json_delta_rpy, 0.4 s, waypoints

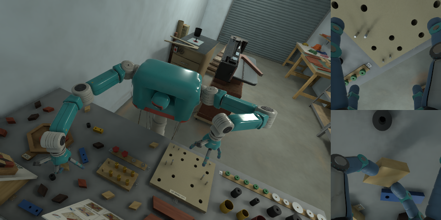R 612 -342 55, 0 0 -100, -98 -19 0, 27, tips 0 -21 111, 90 0 113, 0 19 111, -92 0 113. L 389 308 238, 0 0 -100, 0 -100 0, 126, tips 0 73 123, 73 0 123, 0 -73 123, -73 0 123. Base. Camera 923 103 893, -75 -6 -66, -25 95 19

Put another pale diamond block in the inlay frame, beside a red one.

{"right": {"position": {"x": -27.1, "y": -86.0, "z": 45.4}, "rotation": {"roll": -0.1, "pitch": -0.1, "yaw": 3.8}, "grip": 0.09, "thumb": {"thumb_x": 0.0, "thumb_y": 7.1, "thumb_z": -3.3}, "index": {"index_x": -6.1, "index_y": 0.0, "index_z": 4.6}, "middle": {"middle_x": 0.0, "middle_y": -10.5, "middle_z": -5.9}, "ring": {"ring_x": 4.7, "ring_y": 0.0, "ring_z": 3.4}}, "left": {"position": {"x": -0.1, "y": -0.1, "z": 0.3}}}
